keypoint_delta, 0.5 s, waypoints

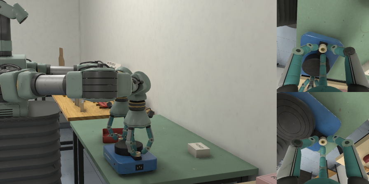R -2 405 1213, 1 100 0, 44 0 -90, 29, tips 0 -22 147, 19 11 146, -20 11 147. L -66 405 1384, -1 100 0, 39 0 92, 29, tips 0 22 146, 19 -12 146, -19 -11 146. Base. Camera 489, 0 16 99, 100 0 0

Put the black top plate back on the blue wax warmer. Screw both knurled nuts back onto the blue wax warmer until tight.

R500503500468499454531499545t500500500i500500500m500500500 L499503500453501487551501512t500500500i500500500m500500500 B500500500
